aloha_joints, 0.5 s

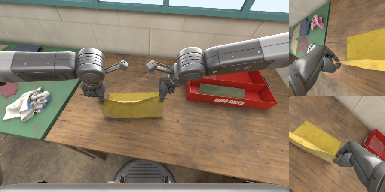R joints 112 37 -114 123 -103 60 -88, 378 -71 942, -33 17 -93, 95 6 -32, 0, tips 13 40 125, 16 54 126, 6 44 69, -10 41 61, -22 40 56. L joints 97 44 -98 125 74 -101 110, 369 187 939, -32 0 -95, -79 -55 27, 0, tips 14 -39 124, 16 -53 125, 6 -44 69, -10 -41 61, -21 -40 56. Torso joints 289. Base. Head 0 52. Camera 88 0 1369, 58 0 -81, 0 -100 0
[1.701, 0.766, -1.717, 2.182, 1.291, -1.761, 1.922, 0.00, 0.014, -0.039, 0.124, 0.016, -0.053, 0.125, 0.006, -0.044, 0.069, -0.010, -0.041, 0.061, -0.021, -0.040, 0.056, 1.946, 0.646, -1.993, 2.153, -1.795, 1.054, -1.543, 0.00, 0.013, 0.040, 0.125, 0.016, 0.054, 0.126, 0.006, 0.044, 0.069, -0.010, 0.041, 0.061, -0.022, 0.040, 0.056, 0.289, 0.000, 0.000, 0.000, 0.001, 0.908]

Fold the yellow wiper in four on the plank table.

[1.652, 0.786, -1.685, 1.983, 1.347, -1.621, 1.601, 0.00, 0.015, -0.042, 0.123, 0.017, -0.051, 0.124, 0.006, -0.044, 0.069, -0.010, -0.041, 0.061, -0.021, -0.040, 0.055, 1.878, 0.597, -1.972, 1.918, -1.595, 1.049, -1.785, 0.01, 0.016, 0.049, 0.123, 0.018, 0.045, 0.123, 0.006, 0.044, 0.068, -0.010, 0.041, 0.062, -0.021, 0.040, 0.055, 0.289, 0.000, 0.000, 0.000, 0.001, 0.908]
